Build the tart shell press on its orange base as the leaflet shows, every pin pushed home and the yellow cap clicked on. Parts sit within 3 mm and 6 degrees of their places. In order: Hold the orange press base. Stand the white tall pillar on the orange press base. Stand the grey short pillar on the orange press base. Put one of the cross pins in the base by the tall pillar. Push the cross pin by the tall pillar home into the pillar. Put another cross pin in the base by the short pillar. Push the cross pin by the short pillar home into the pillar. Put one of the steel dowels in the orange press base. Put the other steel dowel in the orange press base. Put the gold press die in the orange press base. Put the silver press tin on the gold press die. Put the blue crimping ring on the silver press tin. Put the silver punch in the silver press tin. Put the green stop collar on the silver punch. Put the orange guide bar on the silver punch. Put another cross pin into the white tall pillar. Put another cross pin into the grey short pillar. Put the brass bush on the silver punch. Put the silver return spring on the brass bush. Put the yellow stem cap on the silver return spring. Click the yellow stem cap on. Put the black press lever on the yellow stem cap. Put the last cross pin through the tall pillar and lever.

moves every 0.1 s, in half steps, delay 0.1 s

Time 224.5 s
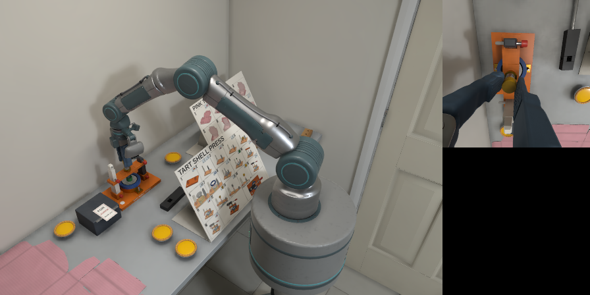C537 R411741545500600500562500422024e487629512

R504486498
hold
R501494498
hold
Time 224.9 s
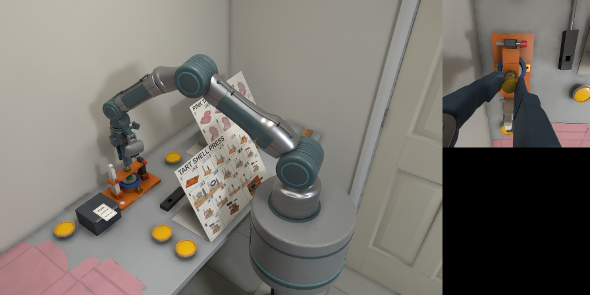C537 R411740545499600500562501422024e488628512

hold
hold
R504498498
R504502498
R503504500
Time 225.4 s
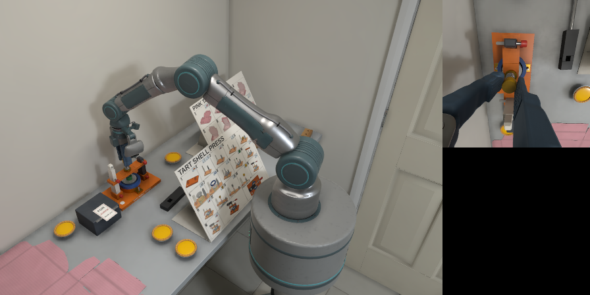C537 R411740545500600500562500422024e488628512

R501506498500500500510
R501502498
hold
hold
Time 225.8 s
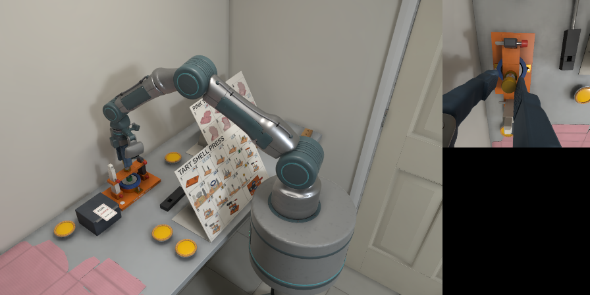C537 R411742545500600500562500422034e487629512

hold
R504494495
R508486493500500500515
R515470497
R530456501500498500500
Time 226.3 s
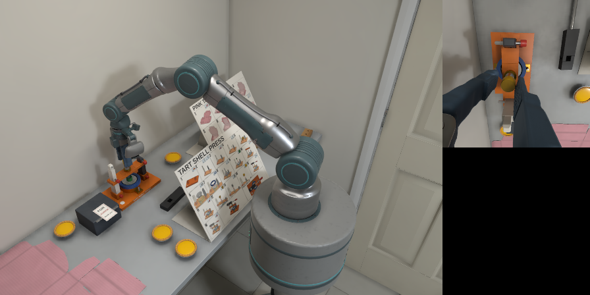C537 R412740545500600500562500422036e488628512

R562458503496488499500
R590474500491476498500
R603508493488472495500
R602538489487472493500
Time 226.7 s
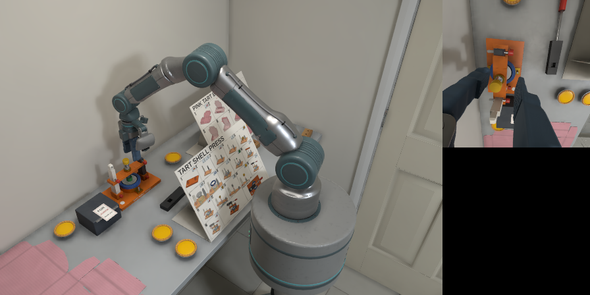C537 R424733545500600497569498428049e496618512

R595558484488474490500
R591566480490478485500
R588572480492484481500
R585574478492488479500
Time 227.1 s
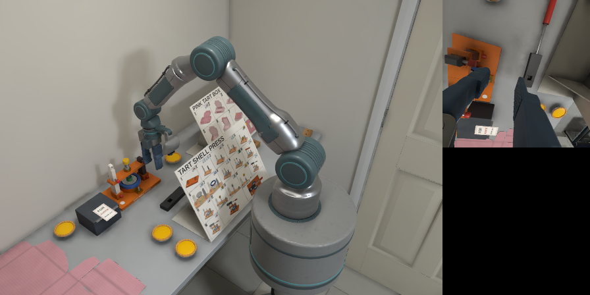C537 R447747542510599489582485444049e499617516

R575570475494494480500
R561562477496498483500
R542546480
R526528485
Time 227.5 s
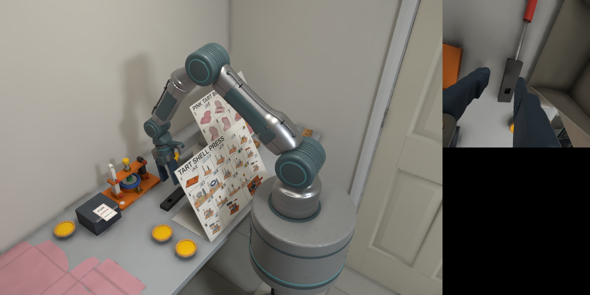C537 R460760538523596485581473448049e496623519

R512510492
hold
hold
hold
hold
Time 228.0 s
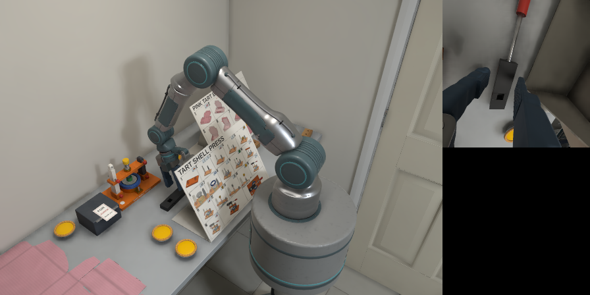C537 R464765536524596485581472448049e495624519

R501498497
hold
hold
R501496497
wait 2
R505510497502500503500
R508524495504500507500
R510532494506500510500
